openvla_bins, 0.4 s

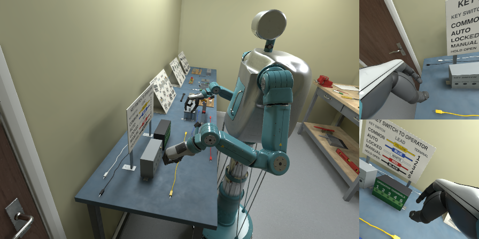R 63 -65 1317, -35 90 25, -93 -37 1, 15, tips 15 25 125, 15 67 125, 6 44 74. L -34 177 815, -20 63 75, 93 -10 34, 15, tips 15 -25 125, 16 -67 125, 6 -44 74. Base. Camera 770, 8 -88 -48

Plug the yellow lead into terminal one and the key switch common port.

126 156 145 168 144 117 10 128 139 127 129 120 126 128 128 126 128 156 153 76 149 139 10 128 117 127 128 136 126 128 128 126 128 128 128
